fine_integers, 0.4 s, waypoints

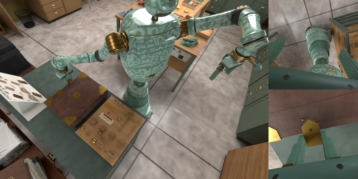R -139 -597 111, -2 -2 -100, 49 -87 0, 31. L 444 194 508, 1 0 -100, 0 -100 0, 110. Base. Camera 638 -447 1008, -46 29 -84, 41 91 8
-13908,-59710,11099,30283,7937,-387,3137,44432,19394,50762,31382,4,80,11000,0,0,0

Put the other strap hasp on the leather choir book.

-13203,-57816,10390,30285,7943,-388,0,44441,19398,50753,31367,9,103,11000,3,-5,2
